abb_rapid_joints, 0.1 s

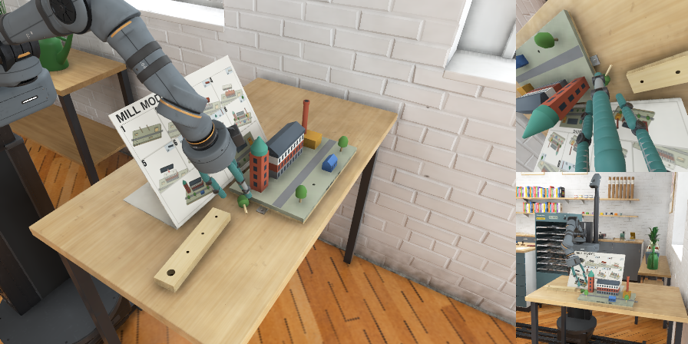R joints -34 26 61 80 -129 -45 148, 646 271 69, 6 41 -91, 37 -86 -36, 61. Torso joints 828. Base. Camera 1066 -281 650, -43 66 -61, 84 54 0
MoveAbsJ [-34.2,26.4,60.7,80.2,-128.7,-45.0,147.5], vmax, fine, tool0;
g_MoveTo 61.3;
Set_torso [827.7];
Set_base [0.0,0.0,0.0];

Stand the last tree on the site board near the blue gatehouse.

MoveAbsJ [-33.9,24.9,64.2,77.4,-127.6,-44.2,147.0], vmax, fine, tool0;
g_MoveTo 50.5;
